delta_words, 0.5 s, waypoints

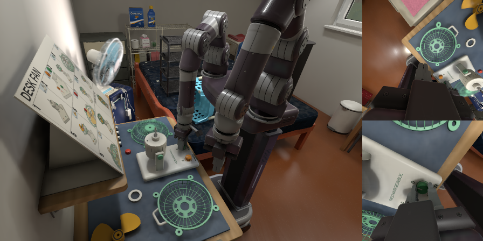R 47 696 752, 0 100 1, 49 -1 87, 28. L 140 471 421, 1 100 0, -89 1 45, 0. Base. Camera 754, 3 58 81, 100 -6 0

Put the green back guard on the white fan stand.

R right 1 away 1 tipaway 0 open 18 L right 0 tipaway 0 open 5 B500500500
